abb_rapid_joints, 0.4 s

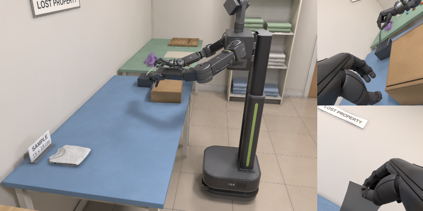R joints 43 47 -66 91 -67 -30 138, 654 -174 176, 79 36 -50, 53 0 85, 0, tips 13 34 104, 20 42 105, 5 43 104, -9 36 47, -18 35 43. L joints 67 55 -80 88 121 -32 -53, 587 179 157, 20 -31 -93, -50 78 -37, 26, tips 13 -20 104, 20 -59 105, 5 -59 105, -9 -34 55, -18 -33 50. Torso joints 754. Base. Camera 227 1909 821, 17 -89 -42, -98 -19 -1
T_ROB_R: MoveAbsJ [43.0,46.7,-66.2,91.2,-67.2,-30.2,138.0], vmax, fine, tool0;
T_ROB_R: g_MoveTo 0.0;
T_ROB_R: Set_thumb [12.7,33.7,104.0];
T_ROB_R: Set_index [19.7,41.8,104.9];
T_ROB_R: Set_middle [5.1,42.7,104.4];
T_ROB_R: Set_ring [-8.7,35.7,47.2];
T_ROB_R: Set_little [-18.2,34.9,43.1];
T_ROB_L: MoveAbsJ [67.0,55.3,-80.1,87.7,121.1,-31.7,-53.0], vmax, fine, tool0;
T_ROB_L: g_MoveTo 26.4;
T_ROB_L: Set_thumb [12.9,-20.0,104.5];
T_ROB_L: Set_index [19.6,-59.1,105.5];
T_ROB_L: Set_middle [5.0,-58.9,105.0];
T_ROB_L: Set_ring [-8.5,-34.0,55.1];
T_ROB_L: Set_little [-18.0,-32.9,49.8];
Set_torso [754.2];
Set_base [0.0,0.0,0.0];

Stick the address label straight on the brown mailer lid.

T_ROB_R: MoveAbsJ [41.9,46.6,-68.3,101.1,-58.3,-36.9,126.4], vmax, fine, tool0;
T_ROB_R: Set_thumb [14.1,45.9,99.4];
T_ROB_R: Set_index [18.0,35.5,102.3];
T_ROB_R: Set_middle [4.4,37.0,101.1];
T_ROB_R: Set_ring [-9.0,35.1,47.0];
T_ROB_R: Set_little [-17.9,34.9,43.0];
T_ROB_L: g_MoveTo 26.5;
T_ROB_L: Set_thumb [12.8,-20.0,104.5];
T_ROB_L: Set_index [19.6,-58.9,105.4];
T_ROB_L: Set_middle [5.0,-59.3,104.9];
T_ROB_L: Set_ring [-8.6,-34.0,55.3];
T_ROB_L: Set_little [-17.5,-33.3,49.0];
Set_base [-0.1,-0.1,0.0];
